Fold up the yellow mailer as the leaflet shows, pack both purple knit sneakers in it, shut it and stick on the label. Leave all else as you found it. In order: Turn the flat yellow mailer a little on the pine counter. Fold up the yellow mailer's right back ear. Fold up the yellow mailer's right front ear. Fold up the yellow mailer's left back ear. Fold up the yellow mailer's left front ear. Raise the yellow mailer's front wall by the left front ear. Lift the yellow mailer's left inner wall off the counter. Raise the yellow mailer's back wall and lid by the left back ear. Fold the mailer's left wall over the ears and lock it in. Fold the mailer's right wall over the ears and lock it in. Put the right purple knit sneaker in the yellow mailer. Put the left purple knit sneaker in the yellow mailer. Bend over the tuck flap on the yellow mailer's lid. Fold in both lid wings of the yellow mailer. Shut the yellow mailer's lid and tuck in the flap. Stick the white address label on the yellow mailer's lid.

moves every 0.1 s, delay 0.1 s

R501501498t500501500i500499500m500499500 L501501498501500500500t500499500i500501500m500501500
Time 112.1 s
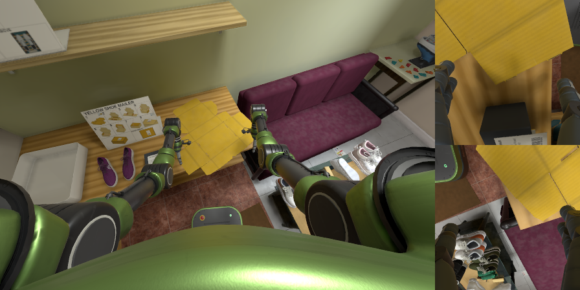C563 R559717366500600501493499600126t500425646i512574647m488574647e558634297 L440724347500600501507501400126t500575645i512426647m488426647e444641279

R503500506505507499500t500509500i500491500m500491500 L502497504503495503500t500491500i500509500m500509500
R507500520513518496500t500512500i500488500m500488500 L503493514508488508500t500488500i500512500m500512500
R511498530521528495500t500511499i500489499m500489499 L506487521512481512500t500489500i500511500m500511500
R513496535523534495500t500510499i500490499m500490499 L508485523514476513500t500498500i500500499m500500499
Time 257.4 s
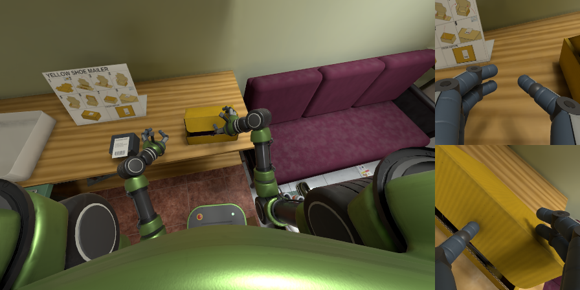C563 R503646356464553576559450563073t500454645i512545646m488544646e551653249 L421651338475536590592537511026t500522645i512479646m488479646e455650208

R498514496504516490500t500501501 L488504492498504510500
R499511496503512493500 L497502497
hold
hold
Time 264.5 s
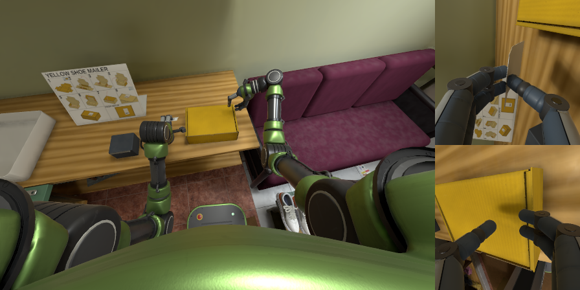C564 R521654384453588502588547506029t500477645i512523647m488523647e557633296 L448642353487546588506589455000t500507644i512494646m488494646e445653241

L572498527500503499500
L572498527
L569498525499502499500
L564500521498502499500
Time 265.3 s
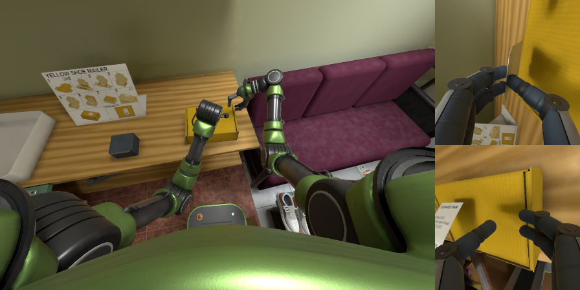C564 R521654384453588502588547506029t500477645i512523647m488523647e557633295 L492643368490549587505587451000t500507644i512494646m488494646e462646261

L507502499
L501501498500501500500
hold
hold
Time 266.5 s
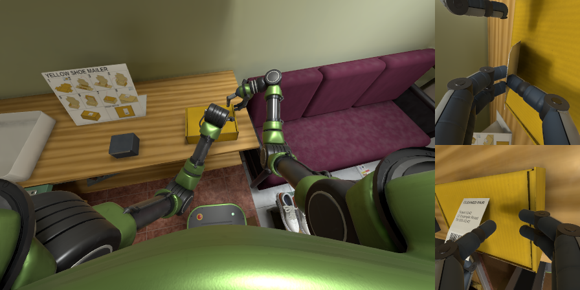C564 R516655383453588502588547506029t500477645i512523647m488523647e555634295 L495652367493551585504586449000t500507644i512494646m488494646e460647258

R446503495500501501500 L500521486494500499500t500492496m500510495
R445503495 L500520489494500499500
R447505495 L500518492494500499500
R457509496 L501512494
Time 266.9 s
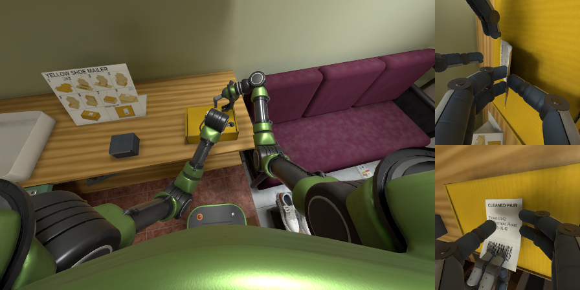C564 R498656383453588502588547505029t500477645i512523647m488523647e548635294 L496659364493557582505582443000t500507644i512494646m488495646e459648256

R469515496500501500500
R484520497
R493522497
R499516498 L500500499
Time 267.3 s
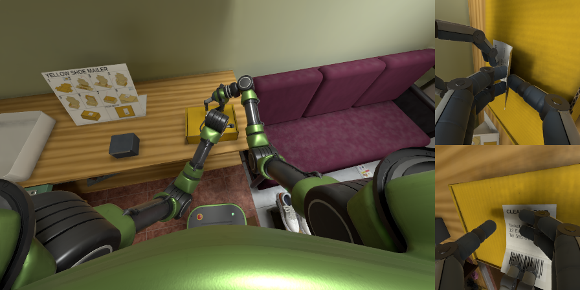C564 R490662382453588502588547504029t500477645i512523647m488523647e545635293 L496660363493559581505581441000t500507644i512494646m488495646e459648256

hold
hold
hold
Ri500503501m500503501
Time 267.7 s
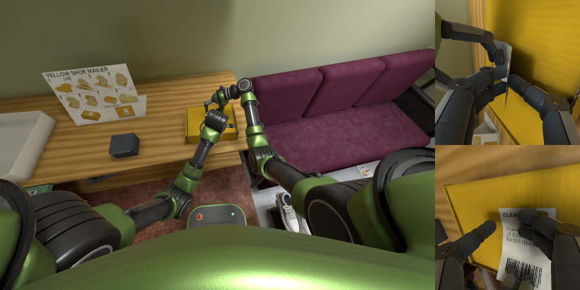C564 R490663382453588503588547504027t500477645i512520646m488520646e545635293 L496660363493559581505581442000t500507644i512494646m488495646e459648257

Ri500504501
Rm500504501
Ri500505501m500504502 L500500500
Ri500505502m500505502
Ri500505502
Ri500505502m500505502 L500501499
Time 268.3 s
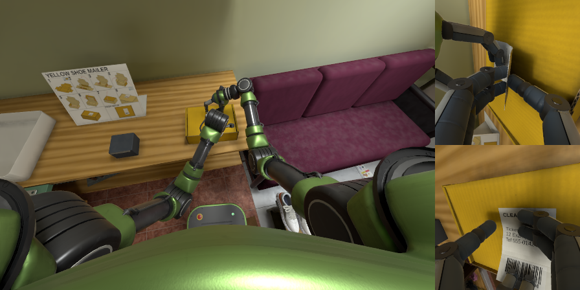C564 R490663382453588503588547504027t500477645i512521646m488521646e545635293 L496660364493559581505581441000t500507644i512494646m488495646e459648257

Ri500506502m500506502
hold
Lt500496498i500504498m500505498
Ri500506502m500506502 Lt500499500i500501500m500501500
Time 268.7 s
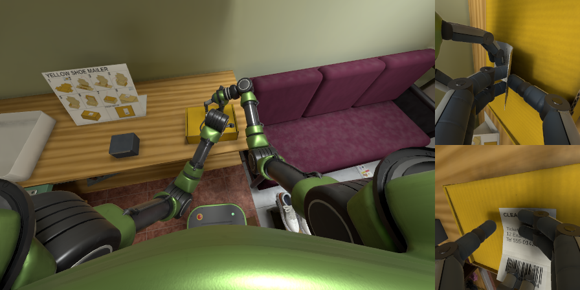C563 R490663382453588503588547505028t500477645i512521646m488521646e545635293 L496660364493559581505581441000t500507644i512494646m488495646e459648257

Rm500507502 Lt500501500i500498500m500498500
Ri500507502 Lt500503500i500497500m500497500
Lt500504500i500496500m500496500
Rm500507502 Lt500509500i500491500m500490500
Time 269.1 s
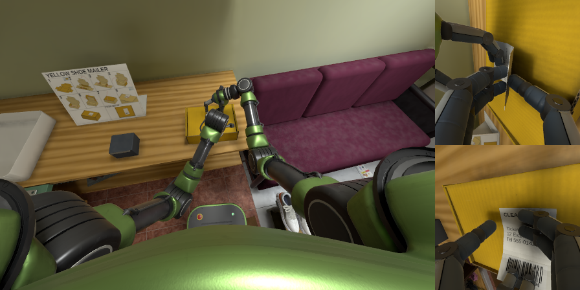C563 R490663382453588503588547505028t500477645i512521646m488521646e545635293 L496660364493559581505581441000t500509644i512492646m488493646e459648257

Lt500511500i500491500
Ri500507502m500508502 Lt500511501m500493500
Ri500508502 Lt500508501
Lt500505501
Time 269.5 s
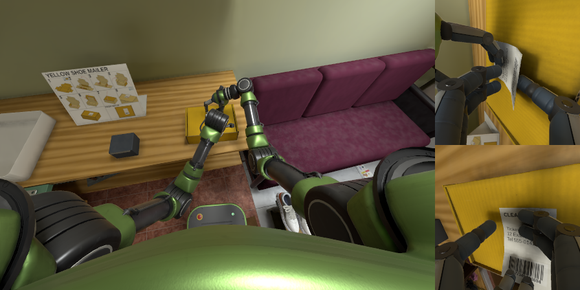C563 R490663382453588503588547505028t500477645i512522647m488521646e545635293 L496660364493559581505581442021t500521645i512483646m488484646e459648257

Rm500508502 Li500499501
hold
Rm500508502 L500500500t500499500m500499500
Rm500509502
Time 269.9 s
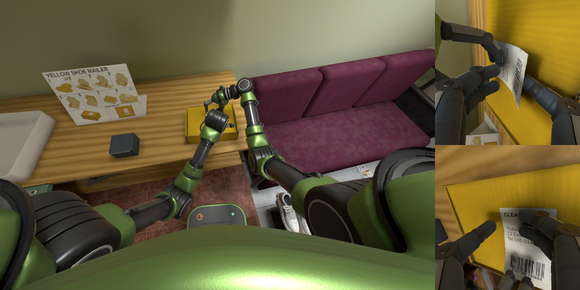C563 R490663382453588503588547505028t500477645i512522647m488522646e545635293 L496660364493559581505581442025t500524646i512482647m488483646e459648257

R500505497i500508501 L500500502t500498500
R500506494 L499500502t500497500
R501506491 L499500503
R501506487i500508502 L499500503t500497500
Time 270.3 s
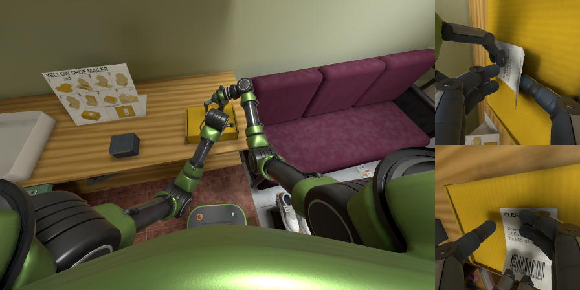C564 R490663382453588503588547505029t500477645i512523646m488522646e545636292 L496660364493559581505581441023t500522645i512482647m488482646e460648258

R501506485 L500500503
R501506485 L500500503
R501507487m500510502 L500500502
R500507490i500507502 L500500501
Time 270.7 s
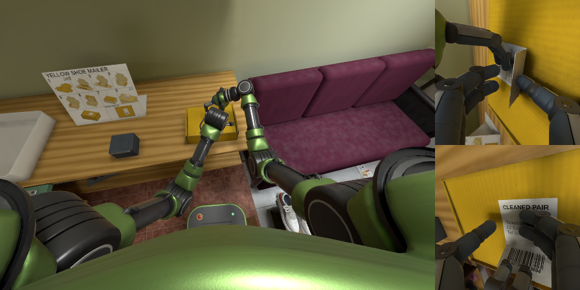C564 R490663379453588504588547505029t500477645i512523646m488522646e545638289 L496660366493559581505581441021t500520645i512482647m488482646e460647259

R500506492
R500506494m500510503 L500500498
L500500496
Rm500511503 L501500495
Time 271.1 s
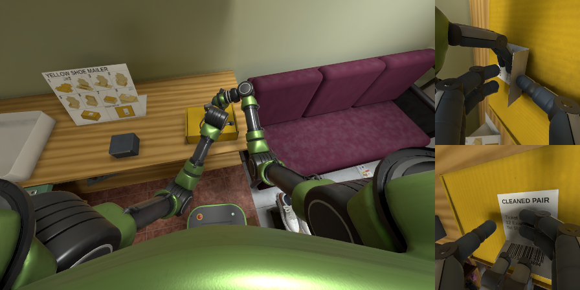C564 R490663377453588504588547505029t500477645i512523646m488522646e546639288 L496660366493559581505581441021t500520646i512482647m488482646e460647259

L501500493
Ri500506502 L501500491
L501499486
L501497481
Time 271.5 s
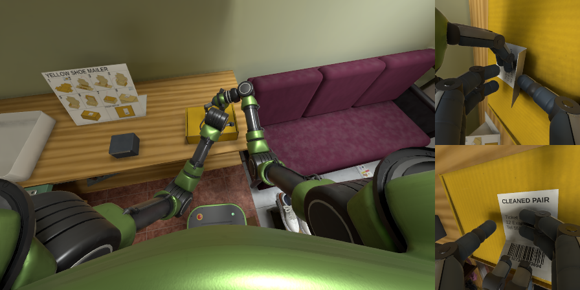C564 R491663377453588503588547505029t500477645i512523646m488522646e546639288 L496660364493559581505581442024t500522646i512482647m488482646e459648257

L502494474t500496499
Rm500512503 L503491467501500500500t500494498
L503491469t500493497
L502493478t500491497
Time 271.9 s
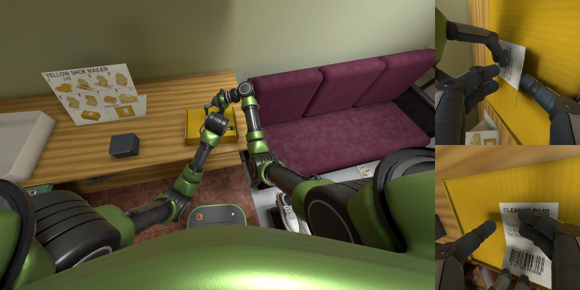C564 R491663376453588503588547504028t500477645i512522646m488522646e546639288 L496659357493558581505581442026t500525648i512482647m488482646e457650251

Lt500490496
Ri500508502m500513503 Lt500490496
hold
Rm500513503
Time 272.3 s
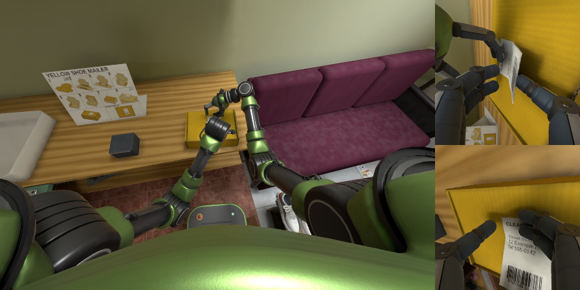C563 R490663377453588503588547504028t500477645i512522647m488522646e545639289 L497657353493558581505582443018t500516644i512482647m488482646e457650251

Lt500499500
Lt500501500
R500502497500501500500 Lt500502501
R501496495500503501500 L500501500501500500500t500502501
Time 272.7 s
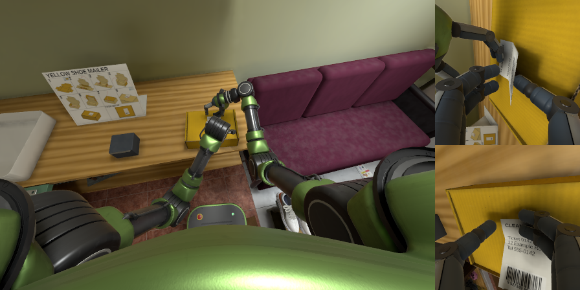C563 R490663377453588503588547504028t500477645i512522647m488522646e545639289 L497657353493558581505582442017t500516644i512482647m488482646e457650251

R502492487500503501500m500513503 Lt500503501
R503491478
R503495473500501500500i500499499 L501501499t500502501
R502500472i500494498m500498499 L501502500t500502501
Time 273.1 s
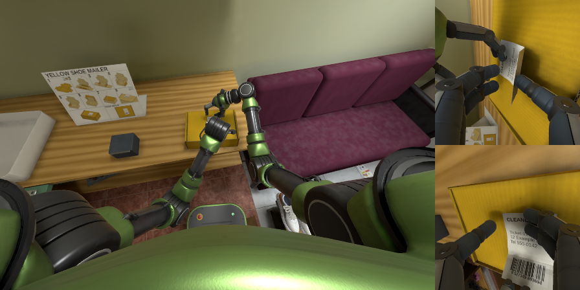C564 R491660372452588504588548502038t500477645i512529648m488533649e546642282 L497657353493557582505582443020t500519645i512482647m488482646e457650250

R501506478m500491498 L500505503
R500510486i500496499m500490497 L500507505t500501500
R500511493m500492498 L499507505
R500511497m500496499
